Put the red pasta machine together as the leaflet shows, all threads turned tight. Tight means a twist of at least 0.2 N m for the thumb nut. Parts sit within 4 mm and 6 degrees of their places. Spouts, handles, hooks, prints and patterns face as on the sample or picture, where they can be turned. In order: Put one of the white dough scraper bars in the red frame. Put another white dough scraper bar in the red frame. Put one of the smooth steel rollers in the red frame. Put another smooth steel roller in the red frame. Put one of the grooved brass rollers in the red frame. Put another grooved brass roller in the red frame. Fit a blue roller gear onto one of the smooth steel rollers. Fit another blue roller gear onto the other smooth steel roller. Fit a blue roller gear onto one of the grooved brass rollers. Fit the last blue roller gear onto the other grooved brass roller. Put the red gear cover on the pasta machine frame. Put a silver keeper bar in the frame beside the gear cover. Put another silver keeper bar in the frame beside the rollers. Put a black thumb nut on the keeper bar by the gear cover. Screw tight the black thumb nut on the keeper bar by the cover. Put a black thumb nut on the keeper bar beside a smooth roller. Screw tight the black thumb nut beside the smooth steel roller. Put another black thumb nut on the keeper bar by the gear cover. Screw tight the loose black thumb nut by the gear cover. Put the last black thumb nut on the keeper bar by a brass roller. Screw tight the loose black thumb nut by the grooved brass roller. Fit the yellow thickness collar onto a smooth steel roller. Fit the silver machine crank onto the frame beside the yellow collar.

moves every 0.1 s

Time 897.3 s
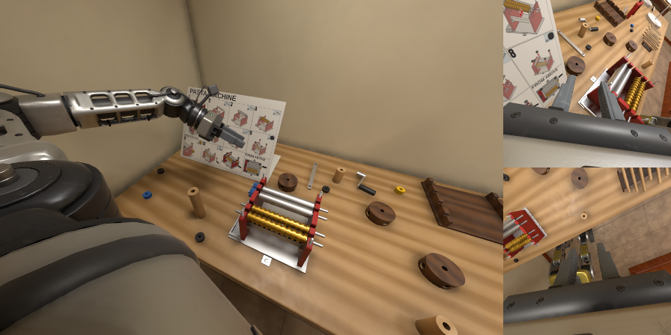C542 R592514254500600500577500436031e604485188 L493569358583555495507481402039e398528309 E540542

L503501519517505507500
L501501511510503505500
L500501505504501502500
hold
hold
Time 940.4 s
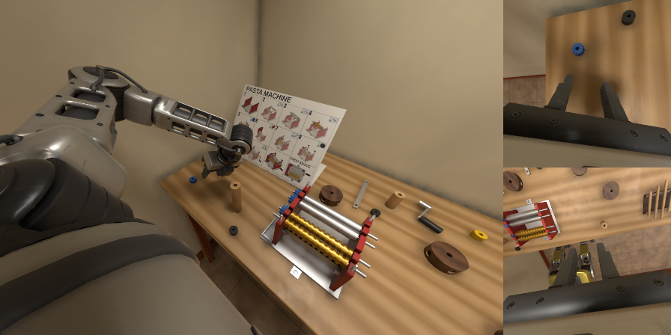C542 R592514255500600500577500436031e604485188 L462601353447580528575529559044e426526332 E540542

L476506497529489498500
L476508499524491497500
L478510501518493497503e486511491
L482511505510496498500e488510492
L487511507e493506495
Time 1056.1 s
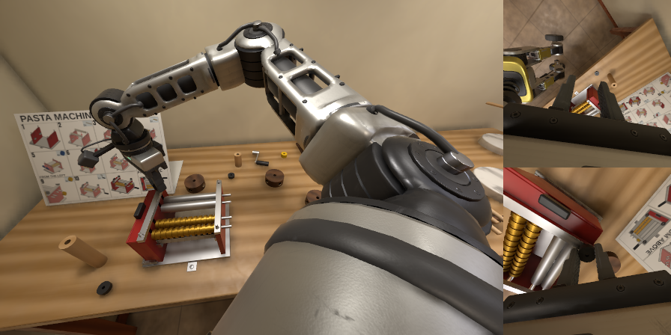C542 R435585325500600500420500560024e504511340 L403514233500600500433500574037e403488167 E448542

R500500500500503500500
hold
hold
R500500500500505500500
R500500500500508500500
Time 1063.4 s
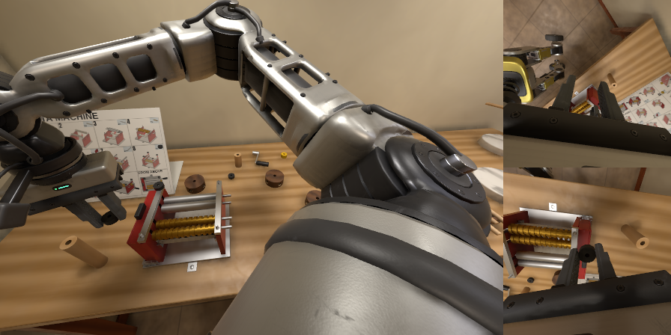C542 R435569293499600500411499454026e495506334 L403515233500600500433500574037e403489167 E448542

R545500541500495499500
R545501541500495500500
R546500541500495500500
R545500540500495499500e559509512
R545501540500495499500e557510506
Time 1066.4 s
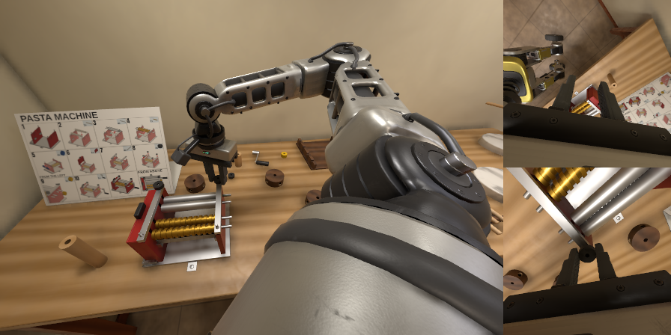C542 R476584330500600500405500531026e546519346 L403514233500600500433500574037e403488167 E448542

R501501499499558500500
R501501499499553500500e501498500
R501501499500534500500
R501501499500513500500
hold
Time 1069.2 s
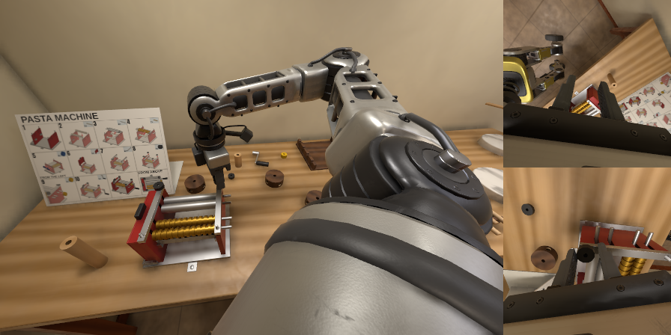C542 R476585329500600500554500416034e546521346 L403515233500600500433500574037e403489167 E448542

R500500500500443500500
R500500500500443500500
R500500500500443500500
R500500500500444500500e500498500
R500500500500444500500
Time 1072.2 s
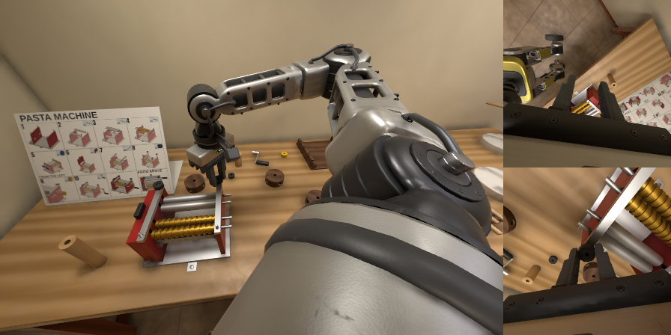C542 R476584330499600500442500419025e546520345 L403514233500600500433500574037e403488167 E448542

R502500497499557500500
R501500497499557500500e499497500
R501500497499557500500
R501500497499557500500
R501500497499557500500
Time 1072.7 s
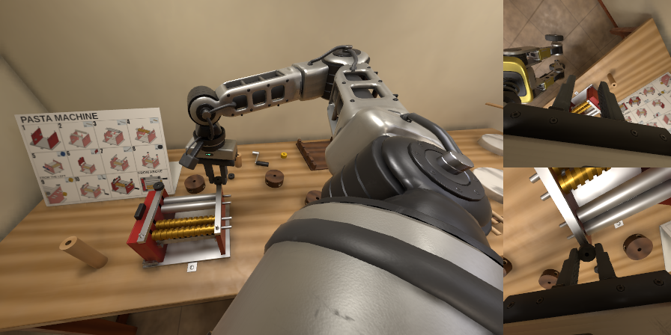C542 R476585330500600501402499522025e546520345 L403515233500600500433500574037e403489167 E448542

R500500497499557500500e499498500
R500500497499557500500
R500500497499553501500
R500500497499534501500
hold
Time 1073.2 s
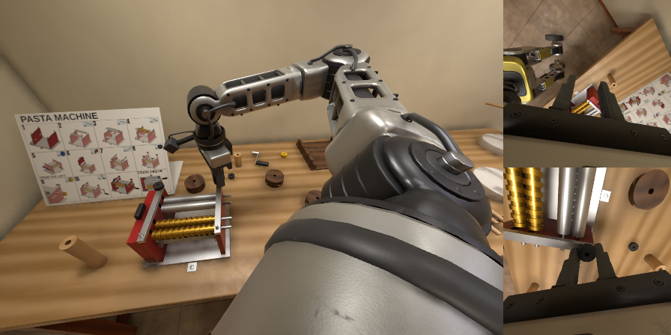C542 R476585330500600501450499587025e546520345 L403515233500600500433500574037e403489167 E448542

hold
hold
R500500500500500500500
hold
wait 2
R500500498500498500510
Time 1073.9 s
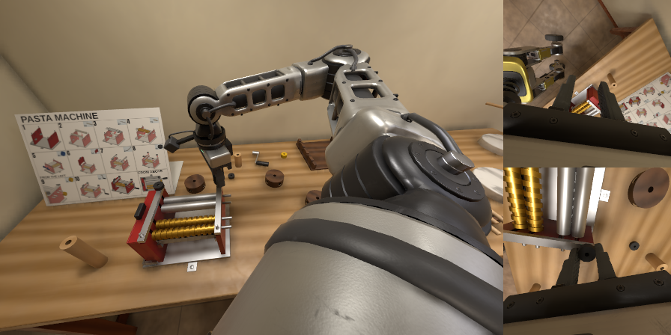C542 R476585330500600501451499587025e546520346 L403515233500600500433500574037e403489167 E448542

R499500498499494500509
R499500498499475500500
R500500500500455501500
R500500500500445501500
R500500500500444500500e500499500
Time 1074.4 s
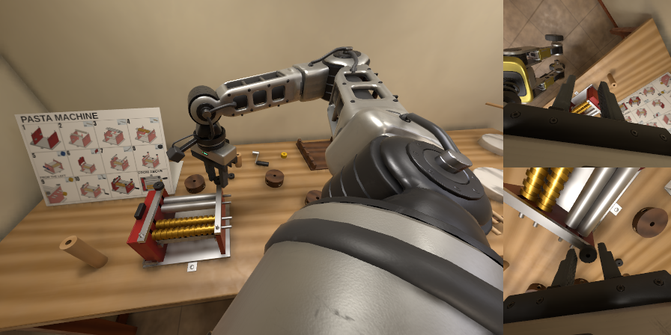C542 R476585329499600500417500556034e546521346 L403515233500600500433500574037e403489167 E448542

R500500500501444500500
R500500500501443500500
R501500500500443500500
R500500500500443500500e501498500
R500500500500443500500
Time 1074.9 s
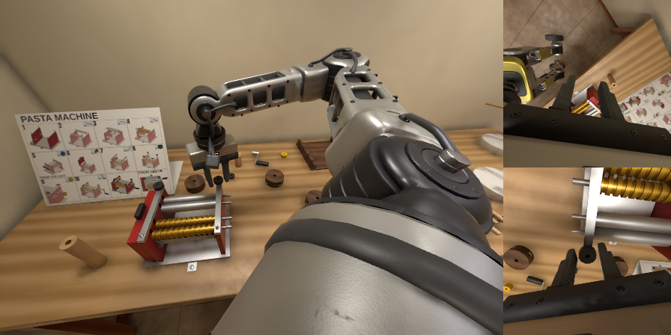C542 R476585329500600500415499447034e546521346 L403515233500600500433500574037e403489167 E448542

R500500500501443500500
R500500500500444500500
R500500500500444500500
R500500500500443500500e501498500
R500500500500443500500
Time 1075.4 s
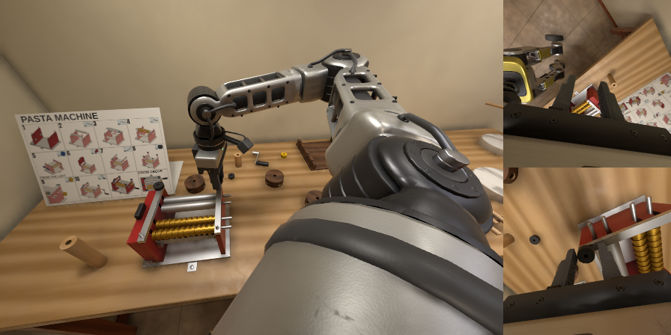C542 R476585329500600500504500400034e546521346 L403515233500600500433500574037e403489167 E448542

R499500500500443500500
R500500500500443500500
R500500500500444500500e500499500
R500500500500444500500
R500500500500443500500
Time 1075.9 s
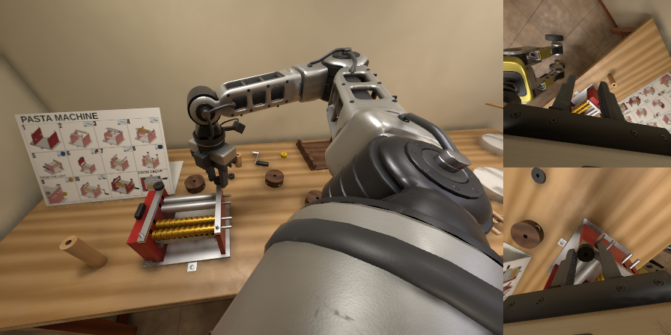C542 R476585329500600500589500454034e546521346 L403515233500600500433500574037e403489167 E448542

R500500500500443500500
R500500500500443500500e500498500
R500500500500444500500
R500500500500444500500
R500500500500443500500
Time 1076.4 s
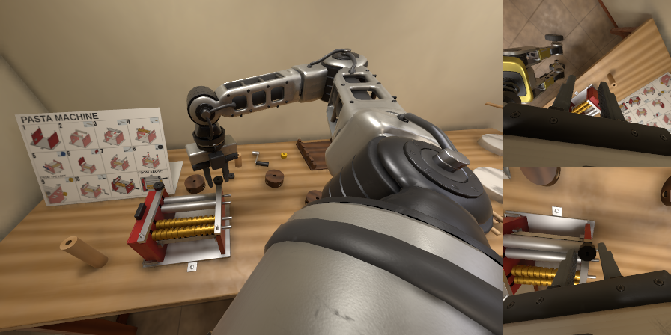C542 R476585329500600500584500554034e546522346 L403515233500600500433500574037e403489167 E448542

R500500500500443500500e501499500
R500500500500447500466
R500500500500466500500
R500500500500490500500
R500500498500520500500
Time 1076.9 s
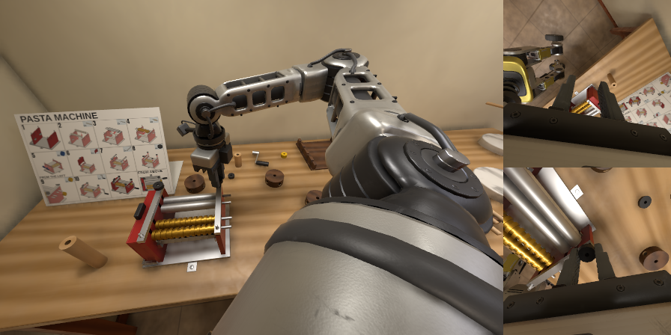C542 R476584330500600500528500596024e546522346 L403515233500600500433500574037e403489167 E448542

R500500499500544500500
R500500499500555500500e500498500
R500500499500558500500
R500500499500558500500
R500500499500558500500
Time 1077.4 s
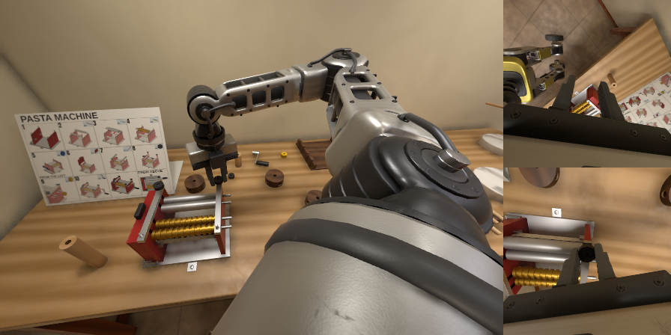C542 R476584330500600500590500544024e546522346 L403515233500600500433500574037e403489167 E448542

R500500499500557500500e500497500
R500500499500557500500
R500500499500557500500
R501500499500557500500
R501500499500557500500e502499500
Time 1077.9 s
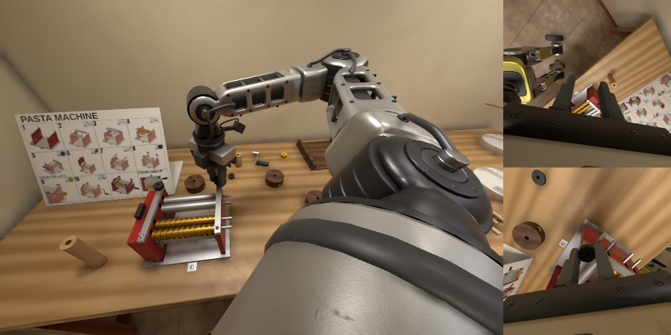C542 R476585330500600500576500435024e546522346 L403515233500600500433500574037e403489167 E448542

R501500499500557500500
R501500499500557500500
R501500499500557500500e501498500
R501500498500557500500
R501500498500557500500
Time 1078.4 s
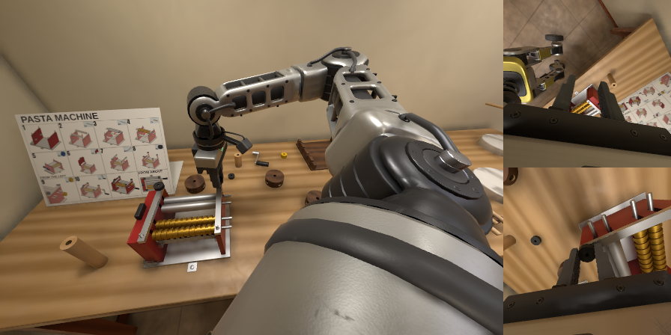C542 R476585330500600500480500402024e546521346 L403515233500600500433500574037e403489167 E448542

R501500498500557500500
R501500498500557500500e502499500
R501500498500557500500
R501500498499557500500
R501500498499557500500e501499500
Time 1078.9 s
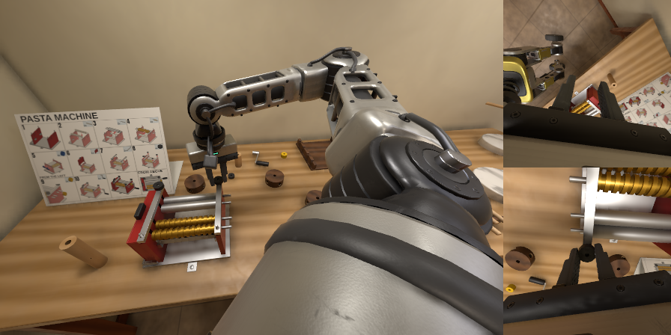C542 R476585330500600500405500469024e546521346 L403515233500600500433500574037e403489167 E448542

R501500498499557500500
R500500498499557500500
R500500498499557500500e501498500
R500500498499557500500
R500500498500553500500
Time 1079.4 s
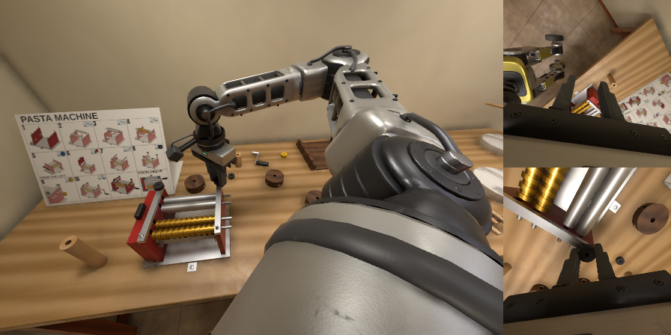C542 R476585330500600500426500568024e546520346 L403515233500600500433500574037e403489167 E448542

R500500498500534500500
hold
hold
hold
R500500500500500500500
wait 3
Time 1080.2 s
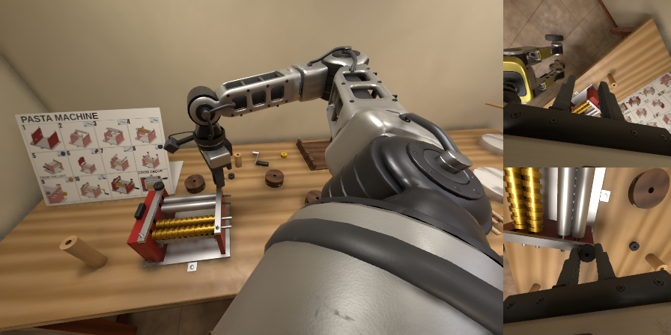C542 R476585330500600501450500587024e546521346 L403515233500600500433500574037e403489167 E448542

R500500499500498500510
R500500498499494500500
R500500498499475500500
R500500500500455500500
R500500500500445501500
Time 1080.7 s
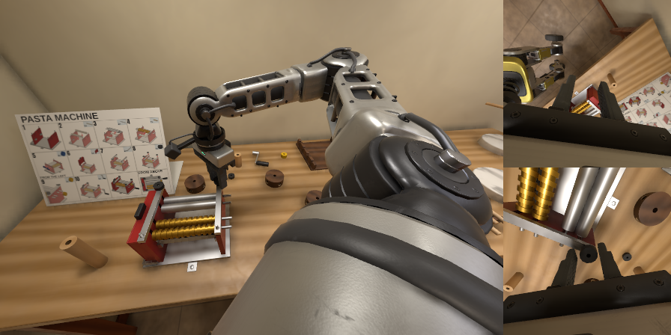C542 R476585329500600500423500564034e546521346 L403515233500600500433500574037e403489167 E448542

R500500500500444501500e500499499
R500500500500444500500
R500499500501443500500
R500500500501443500500
R500501500500443500500e499498500
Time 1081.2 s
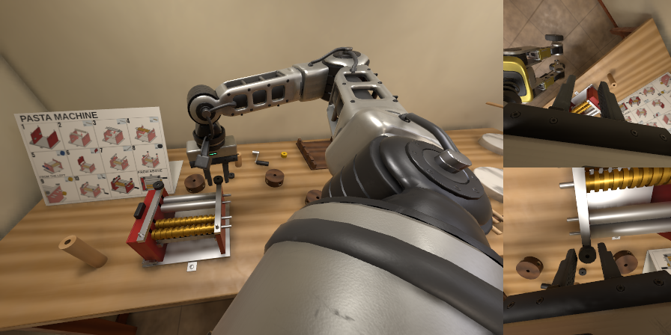C542 R476584329500600500406500465034e546521346 L403514233500600500433500574037e403488167 E448542

R500500500500443500500
R500499500500443500500
R500500500500444500500
R500500501500444500500
R500500501500443500500e500500500
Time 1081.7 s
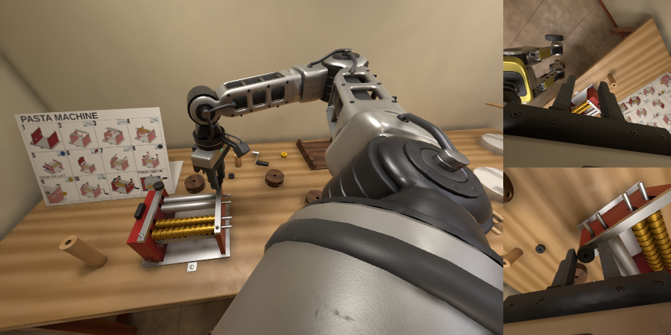C542 R476585329500600500473500404034e546522346 L403515233500600500433500574037e403489167 E448542

R500500500500443500500
R500500500500443500500
R500501500500443500500e500499500
R500500500500444500500
R500500500500444500500
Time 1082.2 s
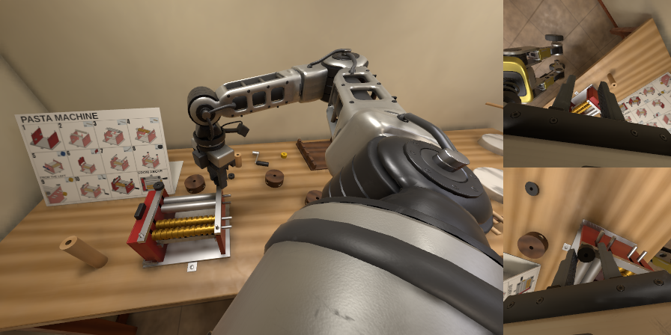C542 R476585330500600500577500437034e546522346 L403515233500600500433500574037e403489167 E448542

R500500500500443500500
R500500500500443500500e501498500
R500500500500443500500
R500500499500443500500
R500500500500444500500
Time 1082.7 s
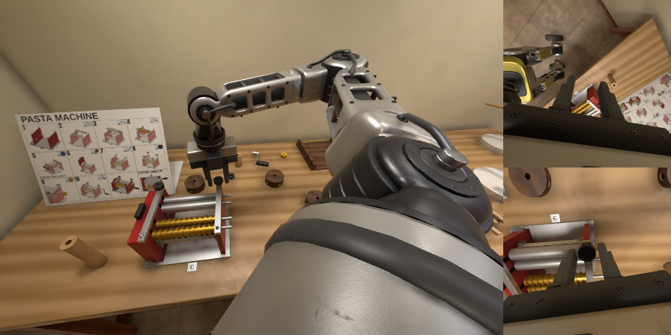C542 R476585329500600500593500536034e546522346 L403515233500600500433500574037e403489167 E448542

R500500500500444500500
R500500500500443500500e501498500
R500500500500447500466
R500500500500466500500
R499500499500490500500
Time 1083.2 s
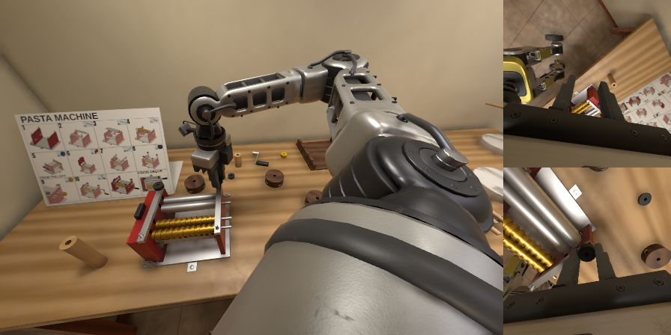C542 R476585330500600500529500596025e546522346 L403515233500600500433500574037e403489167 E448542

R499500499500520500500
R499500499500544500500
R499500499500555500500e498498500
R499500499500558500500
R499500499500558500500
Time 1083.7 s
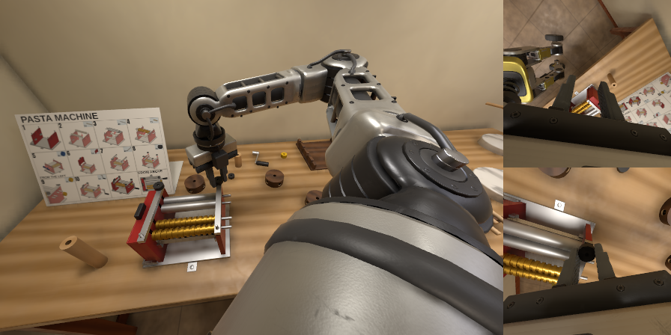C542 R476585330500600500585500553024e546522346 L403515233500600500433500574037e403489167 E448542

R500500499500557501500
R500500500500557501500e500498499
R500500500500557500500
R500500500500557500500
R501500500500557500500
